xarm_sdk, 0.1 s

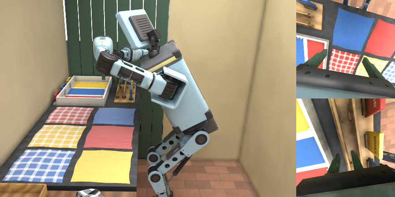R 379 -412 906, -1 0 -100, -100 -1 1, 33. L 431 -30 1066, 0 0 -100, 0 100 0, 110. Base. Camera 201 1653 1569, -2 -93 -36, -100 1 3
right.set_servo_cartesian([379.4, -412.2, 905.8, 179.6, -0.2, -89.6])
right.set_gripper_position(251)
left.set_servo_cartesian([431.3, -30.1, 1065.9, -180.0, 0.0, -179.9])
left.set_gripper_position(850)
base.move(0.0, 0.0, 0.0)

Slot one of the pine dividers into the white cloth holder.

right.set_servo_cartesian([379.0, -413.7, 889.9, 179.7, -0.2, -89.6])
left.set_servo_cartesian([431.1, -30.1, 1066.0, -180.0, 0.0, -179.9])
